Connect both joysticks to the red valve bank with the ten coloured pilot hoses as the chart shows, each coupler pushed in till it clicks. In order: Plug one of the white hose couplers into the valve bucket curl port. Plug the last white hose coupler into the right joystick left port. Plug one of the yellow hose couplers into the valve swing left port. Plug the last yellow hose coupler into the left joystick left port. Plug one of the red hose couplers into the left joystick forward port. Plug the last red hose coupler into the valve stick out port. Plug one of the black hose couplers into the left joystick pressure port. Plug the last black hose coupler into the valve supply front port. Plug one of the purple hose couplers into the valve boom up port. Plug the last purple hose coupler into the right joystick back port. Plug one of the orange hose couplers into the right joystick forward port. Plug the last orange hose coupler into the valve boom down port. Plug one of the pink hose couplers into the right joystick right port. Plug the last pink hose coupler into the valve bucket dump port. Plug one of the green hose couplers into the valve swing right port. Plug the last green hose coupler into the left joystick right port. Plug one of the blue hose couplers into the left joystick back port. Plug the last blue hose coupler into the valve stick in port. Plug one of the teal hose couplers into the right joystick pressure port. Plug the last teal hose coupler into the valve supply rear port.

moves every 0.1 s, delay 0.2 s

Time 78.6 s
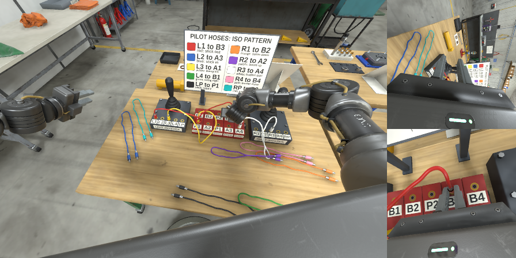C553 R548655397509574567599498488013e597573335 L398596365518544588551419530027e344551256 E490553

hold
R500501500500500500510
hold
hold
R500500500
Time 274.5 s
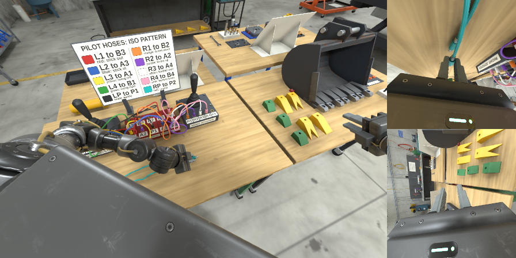C553 R628597337503544590542581459027e654557217 L500660332546578542472468590013e396607325 E525553

L550499533512498507500e567514508
L544495538516500512500e563507506
L539491542520501517500e563500507
L530487539522504523500e559500501
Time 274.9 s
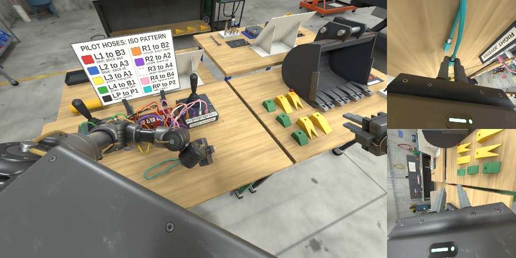C553 R628597337503544590542581459027e654557217 L521659344538575554473453584013e425613332 E525553

L522483537523505527500
L517480537521508532500
L515476541519510537500
L513473544513512540500
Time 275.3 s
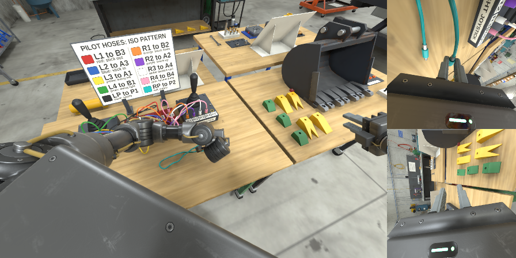C553 R628597337503544590542581459027e653557217 L532654359520565573496426567013e448613334 E525553

L509472545508512542500
L502474545503513544500
L495480544500515544500
L486488545498519544500e512471517
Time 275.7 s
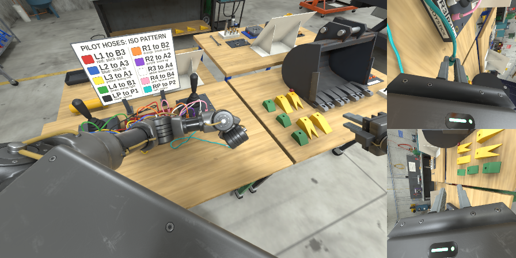C553 R628597337503544590542581459027e654557217 L537643376499558582546428552013e466609334 E525553

L479495546497522543500e499466525
L473500546495525542500e488464528
L473503543493525538500e486463527
L479514534494518525500
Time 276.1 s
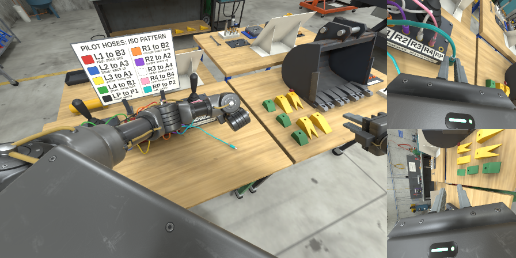C553 R628597337503544590542581459027e653557217 L532639394487556582589470535013e473598339 E525553

L487525525496509512500
L495527514
L499521507
L500511501
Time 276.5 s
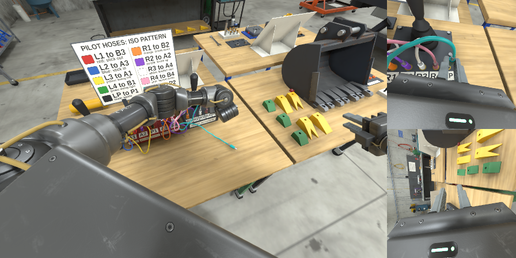C553 R628597337503544590542581459027e654557217 L525645406487557581599500516013e469586347 E525553

hold
hold
L500500500
hold
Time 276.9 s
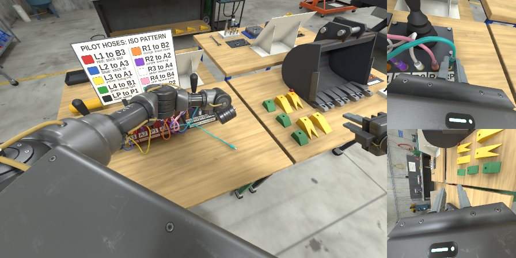C553 R628597337503544590542581459027e654557217 L524649407487557581599500516013e469586347 E525553

hold
L500503499
L500507499
L500510499
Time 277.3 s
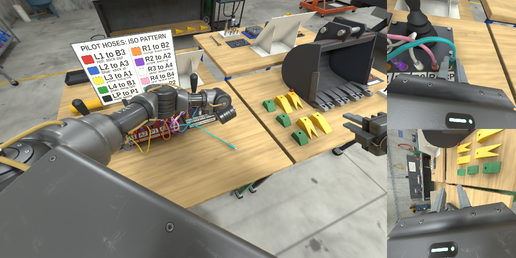C553 R628597337503544590542581459027e654557217 L524650407487557581599500516013e469586347 E525553

L500510499
L500511499499501501500
L500513499
L500514500498501500500
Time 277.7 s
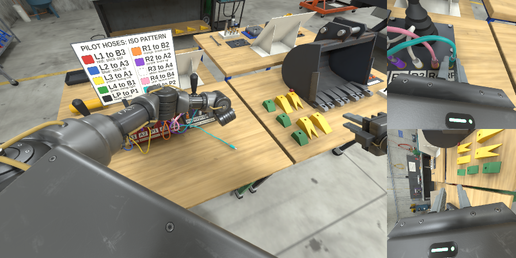C553 R628597337503544590542581459027e654557217 L524653407487557581599500516013e470587347 E525553

L500514499
L500516499497500500500
L500517499496501500500
L500514499
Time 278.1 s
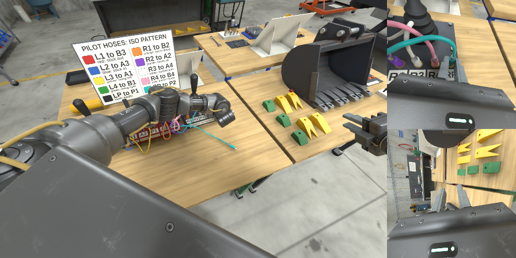C553 R628596337503544590542581459027e654558218 L525655408487556582599500516013e471588347 E525553

L500512499
L500508500497500500500
L500504500498500500500
L500503500499500500500
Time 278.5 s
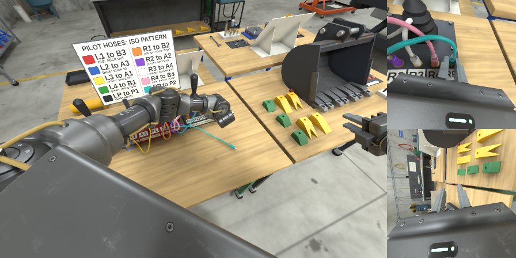C553 R628596337503544590542581459027e654558218 L525656408487557581599500516013e472588347 E525553

hold
hold
hold
hold
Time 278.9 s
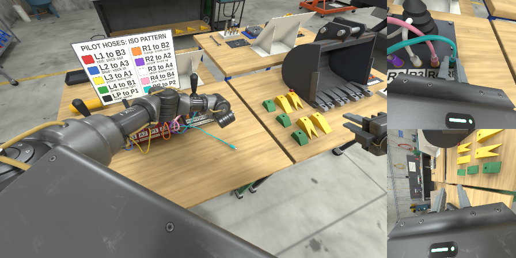C553 R628597337503544590542581459027e654557217 L524656407487557581599500516013e471588346 E525553

L500501501500500500500
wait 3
L500501501500500500510
hold
hold
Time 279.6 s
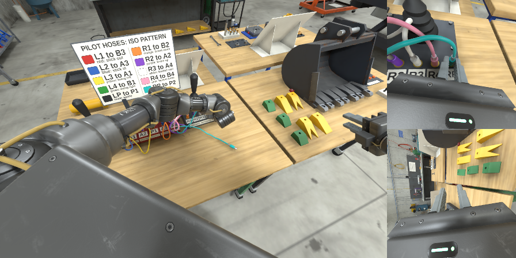C553 R628597337503544590542581459027e654557217 L524656407487557581599500516013e471588346 E525553

hold
L500498497
L501496492499500500500
L502491486
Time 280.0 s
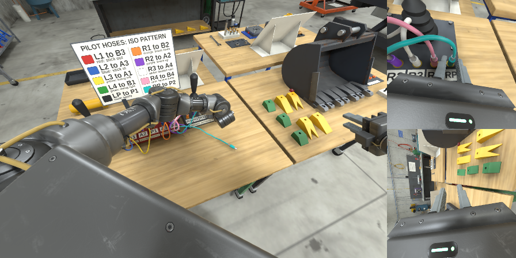C553 R628597337503544590542581459027e654557217 L524656407487557581599500516023e471588346 E525553

L503481480
L504468479500500500503
L504457486500500499500
L505453493498500496500e493518493
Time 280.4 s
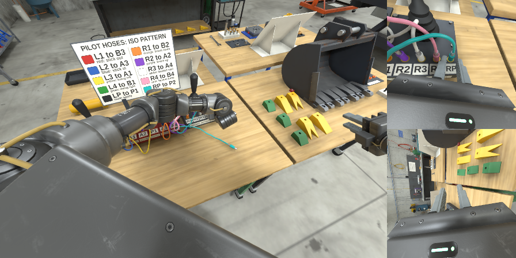C553 R628597337503544590542581459027e654557217 L525651401487558581599500516023e470589345 E525553

L509457497496499490500e492521491
L513467498493498484500e491522490
L520480496489497477500
L525490492485497472500
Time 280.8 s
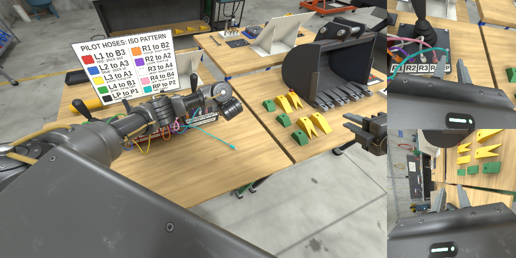C553 R628597337503544590542581459027e654557217 L528636398491561579599495515026e467596343 E525553

L530496488482497470500
L530499484480497470500
L529500481478497472500
L527502477477497474500
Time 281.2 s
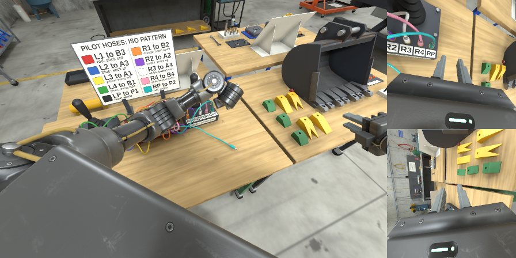C553 R628597337503544590542581459027e654557217 L538630395514575564589462525026e467601339 E525553

L524506474475496476500
L521511471473496478500e515508486
L519512469471497480500e505499499
L515512467470498483500e488489515
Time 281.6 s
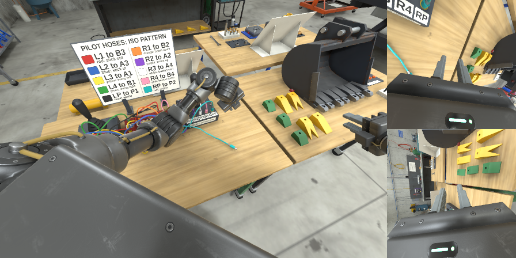C553 R628597337503544590542581459027e654557217 L547631387536582544573446541026e472607333 E525553

L509510466469499486500e477483524
L503508464467499489500e474481525
L498505462466500492500e477481522
L494504462466501495500e480482519
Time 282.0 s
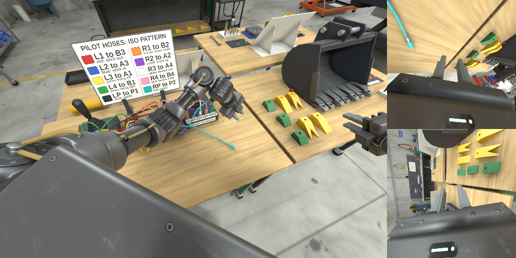C553 R628597337503544590542581459027e653557217 L554636375556582513558451564026e470605336 E525553

L489505463467502498500e483483516
L486511467470503500500e487487512
L486522475477503501500e492492507
L488535483483502501500e496497503
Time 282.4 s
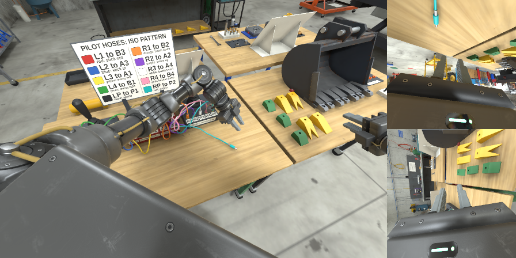C553 R628597337503544590542581459027e654557217 L552638359562574473555483581026e462598343 E525553

L493543491491501501500e501499500
L497542497e503499500
L499533499e504499500
L499520500500500500500e503499500
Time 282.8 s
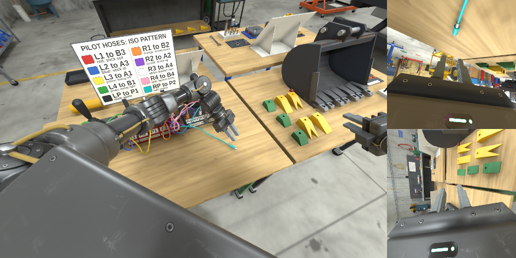C553 R628597337503544590542581459027e654557217 L549652352561567458557500582026e460597344 E525553

L499509500e501499500
Le500500501
hold
hold
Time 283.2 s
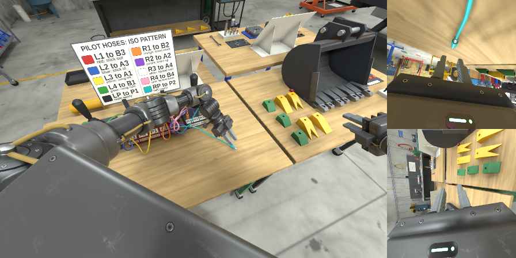C553 R628597337503544590542581459027e654557217 L548659352561567457558500582026e462596344 E525553

hold
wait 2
L499511500
L499521500
L499526500
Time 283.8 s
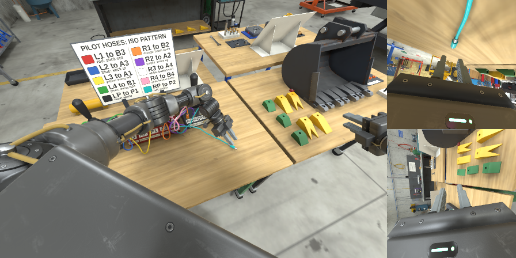C553 R628597337503544590542581459027e654557217 L548659352561567457557500582026e461596344 E525553

L500521501
L500516501
L500510500
L500505500
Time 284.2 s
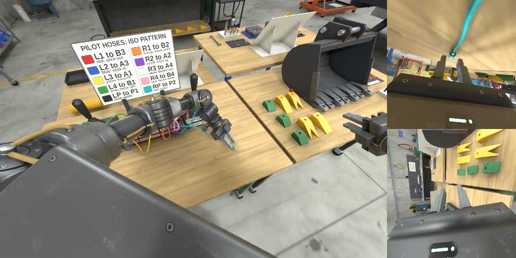C553 R628597337503544590542581459027e654557217 L548667352561567457557500582026e466597342 E525553

hold
hold
L500501500500500500474
hold
hold
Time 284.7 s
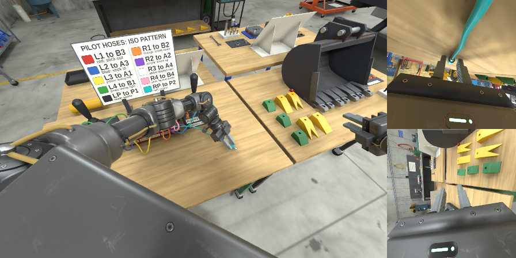C553 R628597337503544590542581459027e654557217 L548670353561567457557500582026e468597342 E525553

hold
hold
hold
L500494500
L499487500
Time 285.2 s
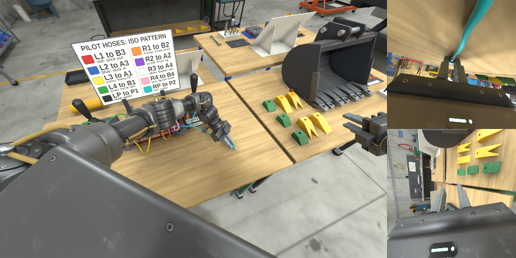C553 R628597337503544590542581459027e654557217 L548670353561567457557500582013e468597342 E525553

L495476501503501502500
L487468502506502504500
L476461505511504508500e462480520
L465459507515506512500e462462527
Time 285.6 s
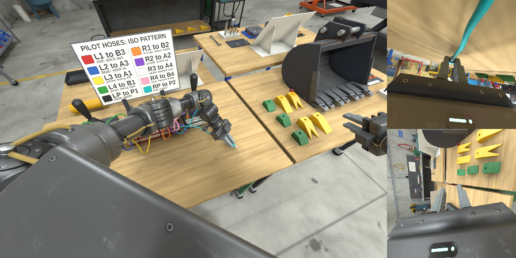C553 R628597337503544590542581459027e653557217 L548665353560568458558500582013e464597343 E525553

L455455510519508516500e464443531
L447452512522509519500e469429530
L441452514523509520500e473420525
L438454515523509520500e479416518
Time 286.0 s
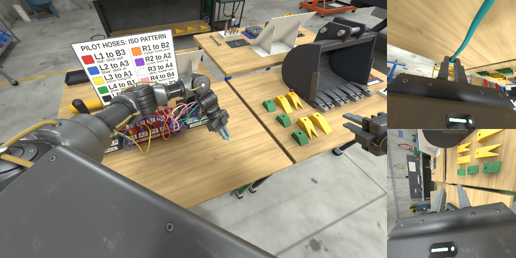C553 R628597337503544590542581459027e654557217 L538652355549580467562494578013e449585352 E525553

L434459518523508520500e482416511
L430464520523508520500e486417502
L427471522522508520500e486421496
L425477524521508519500e484435492
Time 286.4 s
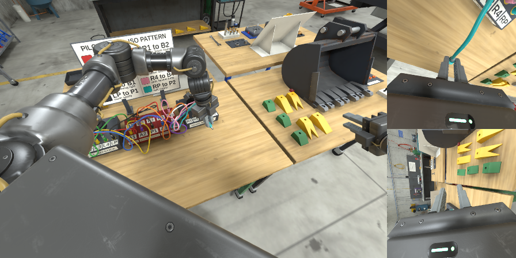C553 R628597337503544590542581459027e654557217 L513632361521598494574488566013e439554359 E525553

L423483526521508518500e484448490
L423490527520508518500e479469492
L424498529520508517500e477488494
L427505530520508516500e474504497
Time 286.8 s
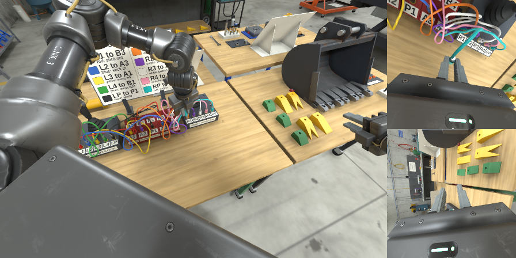C553 R628597337503544590542581459027e653557217 L484623369498598522583490554013e432529357 E525553

L430514530519508515500e473514498
L434522530518508514500e472523499
L445532529515507511500e471536499
L457540527512506509500e474544499
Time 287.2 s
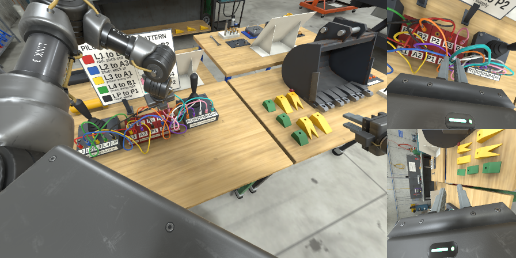C553 R628597337503544590542581459027e654557217 L456624380482587547590496543013e421528355 E525553

L471547524508504506500e475552497
L482546520e475551493
L490536514e477543491
L494523508501500500500e483529493
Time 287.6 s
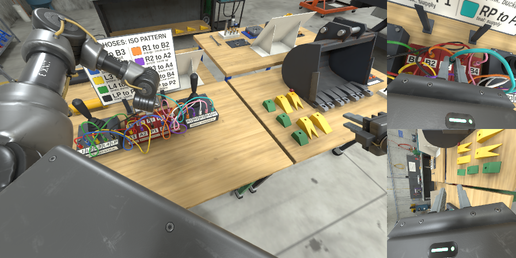C553 R628596337503544590542581459027e654557217 L440636389476576560593501536013e411543355 E525553

L497512504
hold
hold
hold
